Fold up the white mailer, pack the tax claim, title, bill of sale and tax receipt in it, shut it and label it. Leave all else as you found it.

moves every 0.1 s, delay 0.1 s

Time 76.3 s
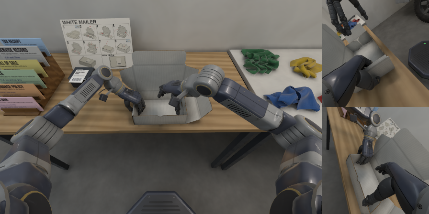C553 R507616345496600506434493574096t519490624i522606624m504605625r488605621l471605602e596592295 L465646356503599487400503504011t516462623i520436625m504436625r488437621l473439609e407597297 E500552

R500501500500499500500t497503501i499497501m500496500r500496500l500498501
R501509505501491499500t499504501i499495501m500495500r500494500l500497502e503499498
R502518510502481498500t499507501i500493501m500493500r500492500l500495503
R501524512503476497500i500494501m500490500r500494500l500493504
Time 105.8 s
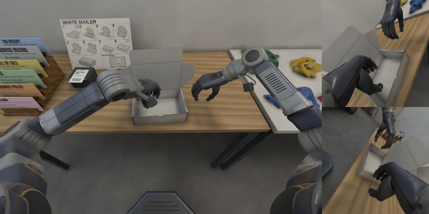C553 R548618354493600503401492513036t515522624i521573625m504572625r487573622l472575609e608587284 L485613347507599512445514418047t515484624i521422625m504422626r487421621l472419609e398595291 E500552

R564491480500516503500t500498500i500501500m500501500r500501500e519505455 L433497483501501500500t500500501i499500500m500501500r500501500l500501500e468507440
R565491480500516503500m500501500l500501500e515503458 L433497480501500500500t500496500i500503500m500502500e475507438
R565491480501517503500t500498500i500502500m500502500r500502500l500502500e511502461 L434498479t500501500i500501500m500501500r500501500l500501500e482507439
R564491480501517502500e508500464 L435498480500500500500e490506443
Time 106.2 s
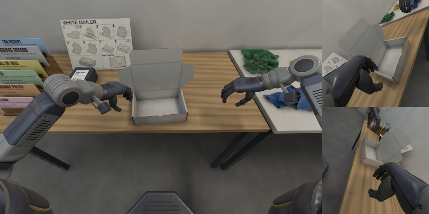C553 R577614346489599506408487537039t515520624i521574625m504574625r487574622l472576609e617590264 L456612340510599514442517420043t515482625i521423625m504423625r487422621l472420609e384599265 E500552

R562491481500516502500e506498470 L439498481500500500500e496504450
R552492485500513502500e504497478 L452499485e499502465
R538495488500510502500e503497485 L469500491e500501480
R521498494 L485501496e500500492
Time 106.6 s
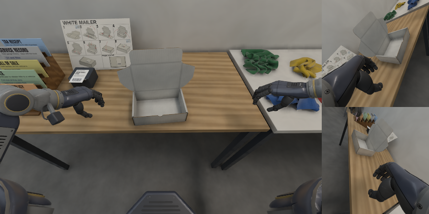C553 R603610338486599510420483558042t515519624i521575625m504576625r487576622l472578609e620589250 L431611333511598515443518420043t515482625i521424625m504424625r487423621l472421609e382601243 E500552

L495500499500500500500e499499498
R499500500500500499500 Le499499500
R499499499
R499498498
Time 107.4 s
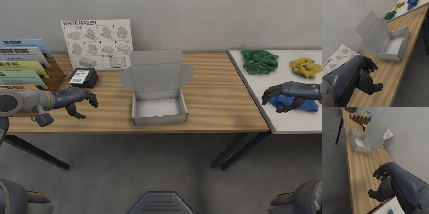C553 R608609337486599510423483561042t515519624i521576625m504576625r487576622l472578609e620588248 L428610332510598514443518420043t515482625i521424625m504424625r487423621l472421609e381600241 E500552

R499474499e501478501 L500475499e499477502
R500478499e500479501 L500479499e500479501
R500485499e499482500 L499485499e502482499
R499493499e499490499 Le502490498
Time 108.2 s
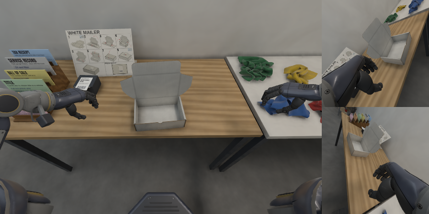C553 R608610337486599510423483561042t515519624i521576625m504576625r487576622l472578609e620589248 L428611332510598514443518420043t515482625i521424625m504424625r487423621l472421609e382601241 E500552

E502500
E516496
E536491
E548488
E541490
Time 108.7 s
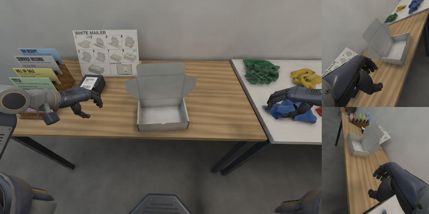C552 R617610326487599512429483568042t515519624i521576625m504576625r487576622l472578609e621589237 L437611337512598513436518425043t515482625i521424625m504424625r487423621l472421609e383601251 E505550

hold
hold
hold
hold
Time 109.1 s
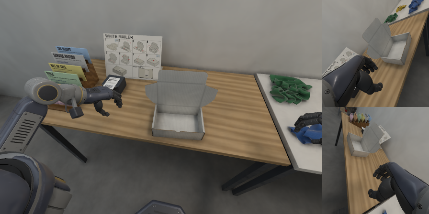C550 R627611312489599513437483575042t515519624i521576625m504576625r487576622l472578609e621590223 L449612343513598512428518433043t515482625i521424625m504424625r487423621l472421609e386602263 E511549

hold
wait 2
B501504499
B504513496
B508526493
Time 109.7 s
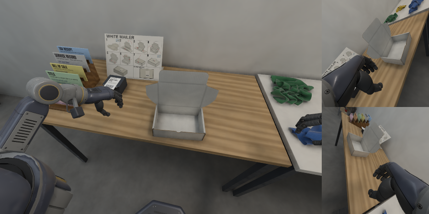C550 R627611312489598513437483576042t515519624i521576625m504576625r487576622l472578609e621590223 L449612343513598512428518433043t515482625i521424625m504424625r487423621l472421609e385602264 E511549

B512538491
B514547489
B516554487
B518558485
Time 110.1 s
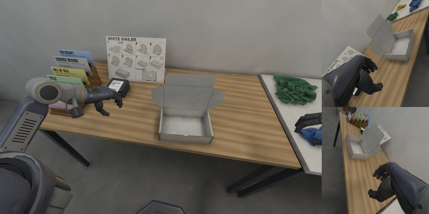C550 R626611312489599513437483576042t515519624i521576625m504576625r487576622l472578609e620590223 L448612344513598512428518433043t515482625i521424625m504424625r487423621l472421609e385602264 E511549

B519560484
B518558485
B517555486
B515549488
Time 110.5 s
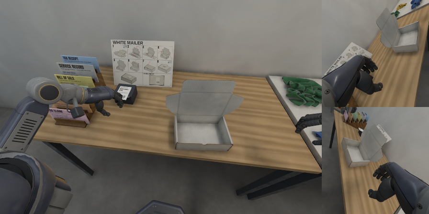C550 R627611312489599513437483576042t515519624i521576625m504576625r487576622l472578609e621590223 L449612343513598512428518433043t515482625i521424625m504424625r487423621l472421609e386602263 E511549

B512540490
B509530493
B505518495
hold
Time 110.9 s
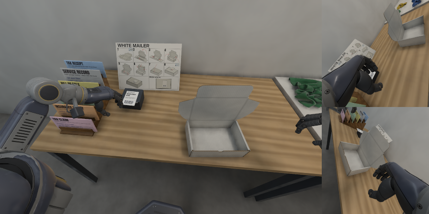C550 R628610311489599513437483576042t515519624i521576625m504576625r487576622l472578609e623590222 L450612343514598512428518433043t515482625i521424625m504424625r487423621l472421609e387602263 E512549

hold
hold
hold
hold
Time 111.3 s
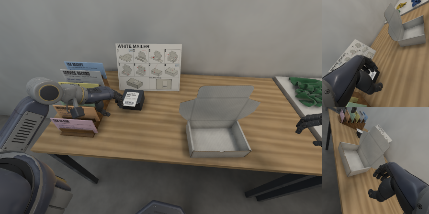C550 R627611312489598513437483576042t515519624i521576625m504576625r487576622l472578609e620590223 L449611343513598512428518433043t515482625i521424625m504424625r487423621l472421609e385602264 E511549

hold
hold
hold
hold
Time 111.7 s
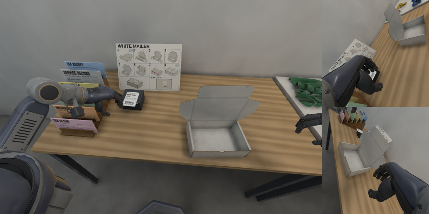C550 R627611312489599513437483576042t515519624i521576625m504576625r487576622l472578609e621590222 L449612343513598512428518433043t515482625i521424625m504424625r487423621l472421609e386602263 E512549

hold
L477502502501492502500t500499500i500501500m500501500r500502500l501502500
L454505505501483504500t500494499i500503499m500502499r500504500l501504500
L442506506502479505500t500497500i500503500m500503500r500503500e499500474
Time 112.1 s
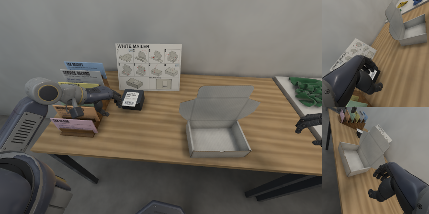C550 R627611312489599513437483576042t515519624i521576625m504576625r487576622l472578609e621590222 L442612344510599514433517427042t515482624i521425625m504425625r487424621l472422609e385602258 E511549

L437506507502477506500t500495500i500503500m500502500r500503500l500503500e498498476
L435507508502476507500t500499500m500502500e499498480
L436507509501476507500t500495499i500502500r500503500l500503500e500499485
L437507509502476507500t501488497i500506499m500504499e501499490
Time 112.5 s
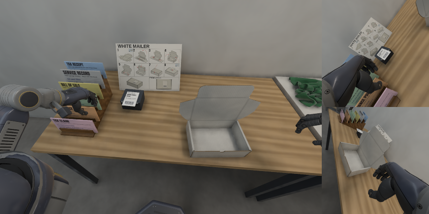C550 R627610312489599513437483576042t515519624i521576625m504576625r487576622l472578609e621590223 L418615348497599517457514411034t515477624i521428625m504427625r487428621l473426609e385602251 E511549

L439510508502477507500t500499500i500501500m500501500r500503500l500502500e502502492
L450523504501482505500t500497500i500503500m500502500e507510492
L465536500501487504500t499505502i500500501m500502501e514518490
L483538498t500499500i500501500m500501500e517522490
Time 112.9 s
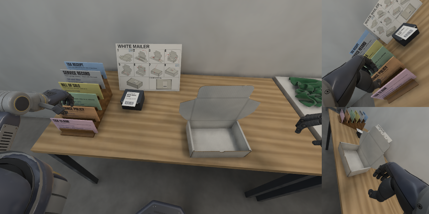C550 R627611312489599513437483576042t515519624i521576625m504576625r487576622l472578609e621590223 L392621351484597515487513402026t515472623i521431625m504429625r487431621l473428609e387604246 E511549

L496531497501498501500t500503501i500499500m500501500e522527495
L500518498e518521500
Le508508501
hold
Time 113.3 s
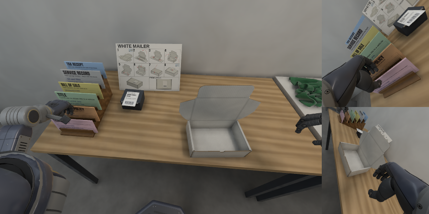C550 R627610312489599513437483576042t515519624i521576625m504576625r487576622l472578609e621589223 L387634350481597515493514401028t515474624i521431625m504431625r487431621l473428609e395613244 E511549

hold
L499509501500501500500t500495500i500504500m500504500r500504500l500504500e508509503
L499518503t500494500l500505500e516517506
L499520502i500505500m500505500r500504500l500505500e520519505
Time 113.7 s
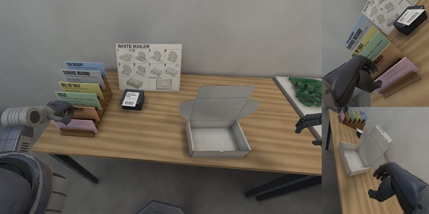C550 R627611312489599513437483576042t515519624i521576625m504576625r487576622l472578609e621590223 L387636351480597516492514401026t515474625i521432625m504432625r487432621l473429609e397615244 E511549

L499517499t500497499i500501500m500501500r500505500l500506500e521517503
L500513498t501488496i500506498m500503499r500505500l500506500e517513502
L499508498t500496500i500505500m500505500r500504500l500505500e512509502
L500504498i500503500m500504500r500505500l500505500e506505502
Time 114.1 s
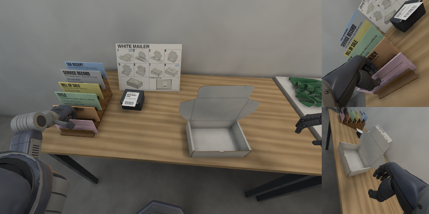C550 R627611312489599513437483576042t515519624i521576625m504576625r487576622l472578609e621590223 L387644351480597516492514401014t516466623i521437625m504436625r487438621l472437609e405623245 E511549

L500501499t499507502i500502501m500504501r500504500l500505500
Li500504500m500504500r500505500l500505500
Lt500504500m500505500r500505500l500505500
Li500505500m500505500r500505500l500504500
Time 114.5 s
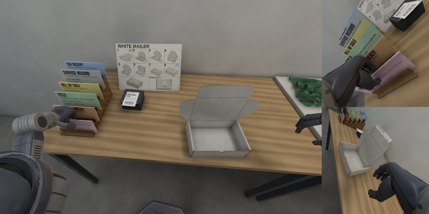C550 R627611312489599513437483576042t515519624i521576625m504576625r487576622l472578609e621590223 L387645351480597515492514401011t515468625i521442625m504442625r487444621l472443609e407624246 E511549

Li500504500m500505500
Li500505500m500504500
Lt500492498i500503499m500501499
Lt502481495i499507497m500503498
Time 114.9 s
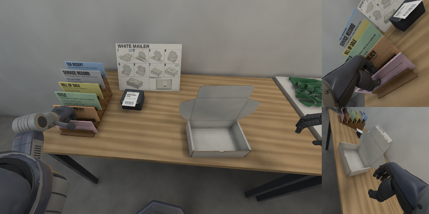C550 R627611312489599513437483576042t515519624i521576625m504576625r487576622l472578609e621590223 L387645351480597516492514401007t515470624i521447625m504448625r487449621l472447609e406624246 E511549

Lt500497500i500501500m500501500l500502500
L500496499t501490497i500505498m500504499r501503499l500504500
L500477502t502480492i499511495m500507497r501505498l501502499e497499512
L502456504t503473489i499514494m500508496l501502499e496499524
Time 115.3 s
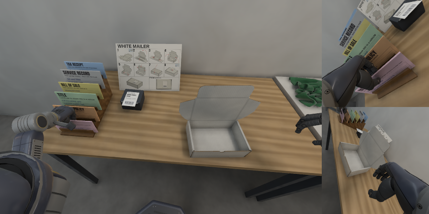C550 R627611312489599513437483576042t515519624i521576625m504576625r487576622l472578609e621590223 L387644351480597515492514401002t515466624i521449625m504449625r487448622l472449609e406624246 E511549

L516448503t503474489i499512494m501507496e497498529
L533452501499499500500t502474489i497515494m501508496e494495526
L550469498499498500500i495513494e499498519
L562487494i496515494e508505514
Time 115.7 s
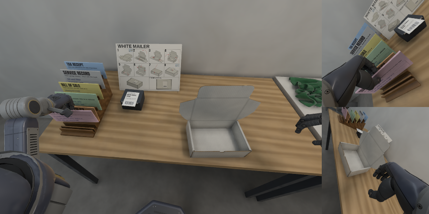C550 R627611312489599513437483576042t515519624i521576625m504576625r487576622l472578609e621590223 L395624352481597515492514401000t516465624i523450625m504450625r488450621l473451608e404623257 E512549

L567495491499498500500i497515493e513508513
L567497490e512506517
L566498488499498500500e512504521
L565498486e511502526
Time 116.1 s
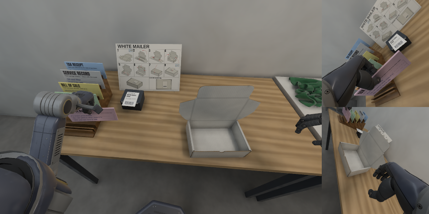C550 R627611312489599513437483576042t515519624i521576625m504576625r487576622l472578609e621590223 L427620349480597513495513401000t515464624i518450625m503451624r488452620l473451608e410626266 E511549

L565498484499498500500e512499533
L565499484e515496541
L565498485499498499500e521493547
L563498485e528491548
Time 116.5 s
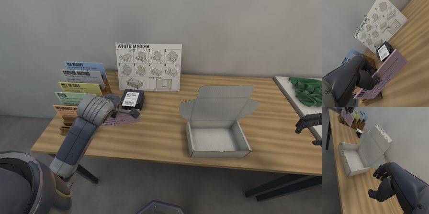C550 R627611312489599513437483576042t515519624i521576625m504576625r487576622l472578609e621590223 L452620343479597512498512401000t515464624i517449625m503451624r488452620l473451608e415625277 E511549

L546499489500499500500t502475489i502517492m501506497
L531497495501500499500e538509509
L521498496500500499500e555525483
L516502494t501474489i498515493e554524476
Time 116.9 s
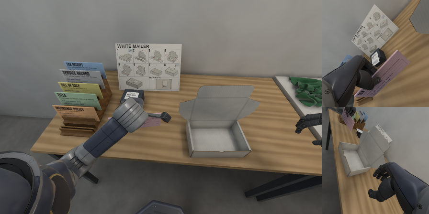C550 R627611312489599513437483576042t515519624i521576625m504576625r487576622l472578609e621590222 L474618338480597512500512401000t515465624i521450625m503451625r488451621l473451608e435627288 E511549

L516502493499500500500e541514482
L518500495e532507489
L523500495501500500500e529504491
L540501492507499500500i493512494r501504498e527501495
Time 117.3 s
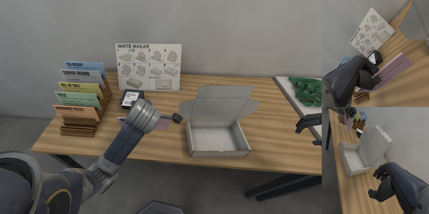C550 R627611312489599513437483576042t515519624i521576625m504576625r487576622l472578609e621590223 L482619336479597511500511401000t515466624i526452625m503451625r488450621l473451608e451632282 E511549

L559501489513499500500
L567501488516500500500
L567502489517501500500e530495500
L566503490517501500500i493513493m502507496e535495494
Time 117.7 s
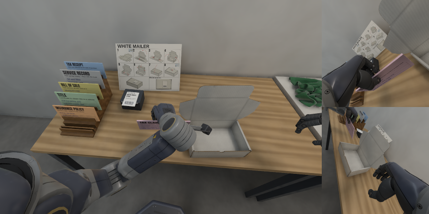C550 R627611312489599513437483576042t515519624i521576625m504576625r487576622l472578609e621590223 L504620333478594526501526404000t515466624i526452625m503451625r488450621l473451608e459631283 E512549

L566503489517500500500e537491496
L566503488517500499500e540487496
L566503488516501499500e542483497
L565505489515501500500t502473488m500506497r500502499
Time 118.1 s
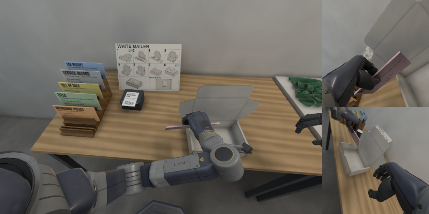C550 R627611312489599513437483576042t515519624i521576625m504576625r487576622l472578609e621590223 L534621330478584549501551414000t515465624i521450625m505451625r488451620l473451608e475627281 E511549

L561507492515501500500
L547517500512501499500
L531526507508500499500
L515521507
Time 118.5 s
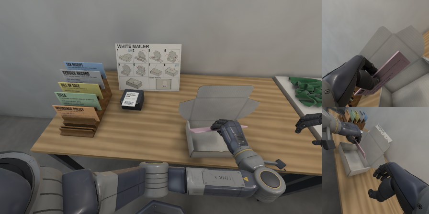C550 R627611312489599513437483576042t515519624i521576625m504576625r487576622l472578609e620590223 L560625328478571567500568427000t515465624i521450625m504451625r488451620l473451608e493617279 E511549

L504510504501501499500
L499503501500501500500
L498501500
hold
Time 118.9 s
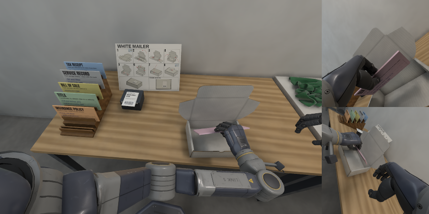C550 R626611312489599513437483576042t515519624i521576625m504576625r487576622l472578609e620590223 L564631330478569569500571430000t515464624i521450625m504451625r488451620l473451608e496615278 E511549

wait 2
Lt503474489
hold
L497499499
hold
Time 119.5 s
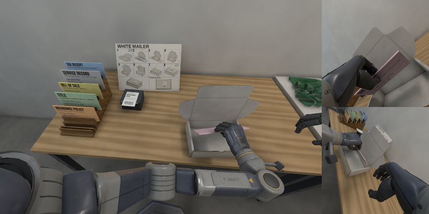C550 R627611312489599513437483576042t515519624i521576625m504576625r487576622l472578609e620590223 L564631330478569569500571429000t515465624i521450625m504451625r488451620l473451608e496615278 E511549

hold
hold
L499515509499504501500
L499531518499507502500
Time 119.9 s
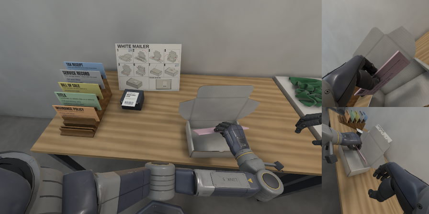C550 R627611312489599513437483576042t515519624i521576625m504576625r487576622l472578609e620590223 L564631331479569569500571429000t515464624i521450625m504451625r488451620l473451608e496615278 E511549

L497538521499507503500
L498535517499506502500t502480493i499512495m501505498
L498526511t501493498i500504498m500502499r500501500
L499515505t500501500i500499500m500499500r500499500l500499500
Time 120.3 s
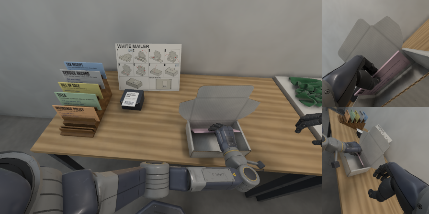C550 R627611312489599513437483576042t515519624i521576625m504576625r487576622l472578609e620590222 L564648340483570570490569428000t515465624i522449625m504451625r488451620l473451608e492618279 E511549

L500506501500501500500t500502500i500498500m500498500r500498500l500498500
L499501499499501500500t500503500i500497500m500496500r500496500l500496500
L498501497496500500500t500503500i500495500m500496500r500495500l500495500
L499502495494500500500t500510500i499486500m500486500r500484501l499486501
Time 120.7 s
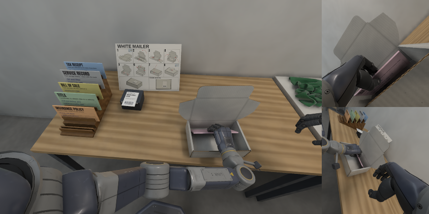C550 R627611312489599513437483576042t515519624i521576625m504576625r487576622l472578609e620590223 L564650340483571569490568428006t515468624i522447625m504447625r488448620l473448608e492618279 E511549

L500503494493500500500t500513500i499486500m500482500r500487500l499484501
L500504494491500500500t500510500i500487500m500486500r500485501
L499505495489500500500m500492500l501491500
L499506497487500499500i500496500l501494500
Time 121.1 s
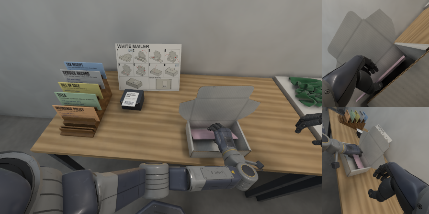C550 R627611312489599513437483576042t515519624i521576625m504576625r487576622l472578609e620590223 L565653337483579559490559420035t515481624i521431625m504430625r488431621l472431609e492618279 E511549

L499507497485500499500m500499500r500498500
L499507497485500500500l500498500
L499506496484500500500
L499506495483500500500
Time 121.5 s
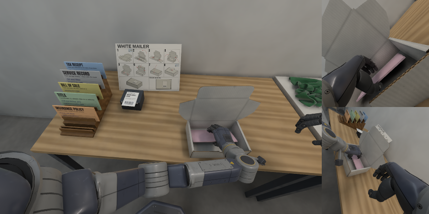C550 R627611312489599513437483576042t515519624i521576625m504576625r487576622l472578609e620590223 L565657335483590540490539409038t515482624i521428625m504428625r488428622l473426609e491618279 E511549

L499506494483500500500
L499505494485500499500
L499503497491500499500
Lt500498500
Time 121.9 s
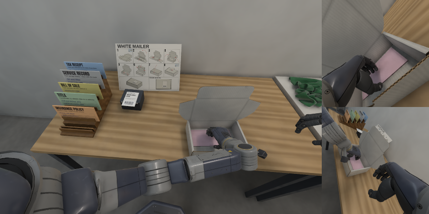C550 R627611312489599513437483576042t515519624i521576625m504576625r487576622l472578609e620590222 L565660333484597518490517402038t515482624i521428625m504428625r488428622l473426609e492617280 E511549

Lt500496500
hold
L498495498
L497477495501498501500
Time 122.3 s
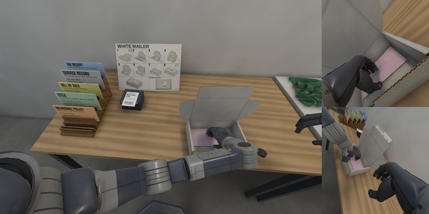C550 R627611312489599513437483576042t515519624i521576625m504576625r487576622l472578609e620590223 L565660333484597517490516402035t515478624i521428625m504428625r488428622l473426609e492617280 E511549

L494456493502497501500t500499500
L487443492504497501500
L477441493504496501500
L460454497504496501500
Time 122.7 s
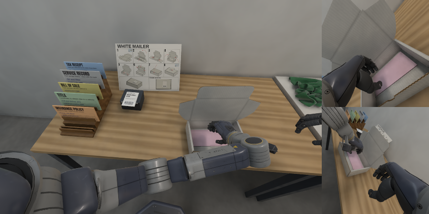C550 R627611312489599513437483576042t515519624i521576625m504576625r487576622l472578609e620590223 L561640330482596521494520402034t515477624i521428625m504428625r488428622l473426609e492616281 E511549

L444470501504496501500t500499500r500501500
L434482504504496501500t499500500i500501500m500501500
L431487505504496502500t499500500
L431488505500497502500
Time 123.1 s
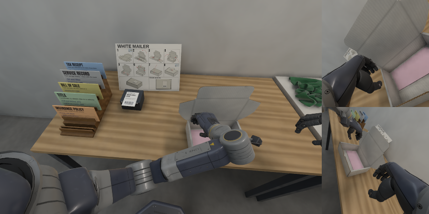C550 R627611312489599513437483576042t515519624i521576625m504576625r487576622l472578609e621590222 L533627331480595526500526403033t515477624i521429625m504429625r488429622l473426609e477626281 E511549

L432486505497498501500t500499500l500501500
L433484506494499501500t501500500
L433483507492499501500
L433484510492500501500
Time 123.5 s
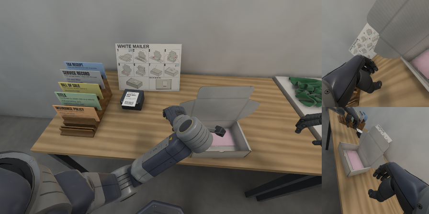C550 R627611312489599513437483576042t515519624i521576625m504576625r487576622l472578609e621590223 L508621333479596519501520402032t515477624i521429625m504429625r488429622l473427609e467631279 E511549

L433485512493500500500t500499500r500501500l500501500
L434486515495500500500t500495499i500502500m500501500
L435488519498501501500t500499500i500499500m500499500
L436490522i500501500m500501500
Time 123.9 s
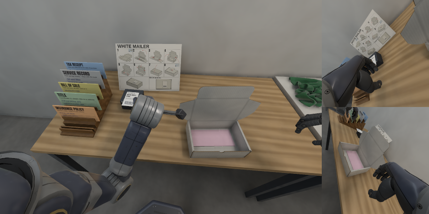C550 R627611312489599513437483576042t515519624i521576625m504576625r487576622l472578609e621590223 L475614340480597510500510401029t515474624i521430625m504430625r488430621l472428609e457632280 E511549

L437492524501501501500t500501500m500500501e481499507
L437492526502502500500t500501500m500501500
L437492527m500501500
L438492527501501500500
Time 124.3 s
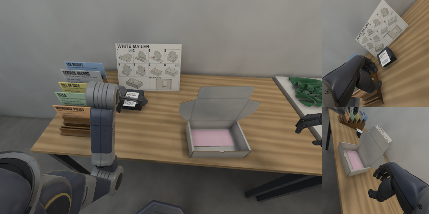C550 R627611312489599513437483576042t515519624i521576625m504576625r487576622l472578609e621590223 L451611350480597512498512401030t515475624i521431625m504430625r488430621l472428609e451632282 E511549

L438493527501501501500r500501500l500501500
L437493527501502501500
L437492527
L438492527502501500500
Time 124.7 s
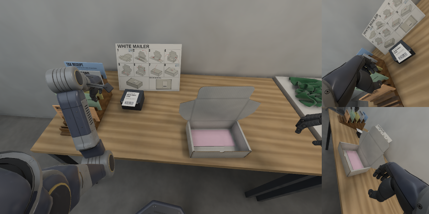C550 R627611312489599513437483576042t515519624i521576625m504576625r487576622l472578609e621590222 L424608362480597513496512401030t515476624i521431625m504431625r488431621l472428609e444627291 E511549

L438493526502501500500
L438496526501501500500t500496500i500502500m500502500
L442503524501502500500t500501500i500499500m500501500
L461523514t500496500i500502500m500502500
